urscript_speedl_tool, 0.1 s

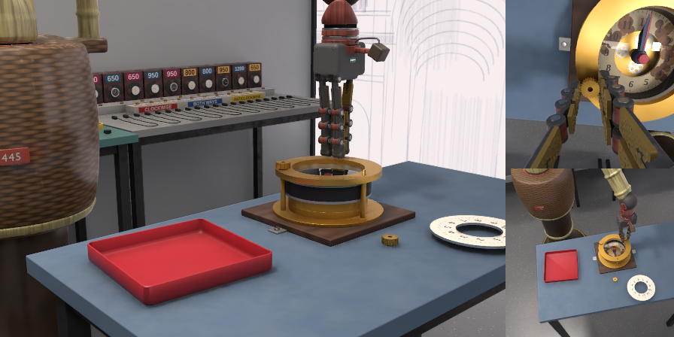R 150 222 1112, 0 100 0, -66 0 -75, 22. Camera 334, 0 23 97, 100 1 0

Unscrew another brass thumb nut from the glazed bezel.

speedl(in_tool([0.006, 0.002, -0.001, 0.07, 0.00, -0.57]), a=5)
rq_move(193)
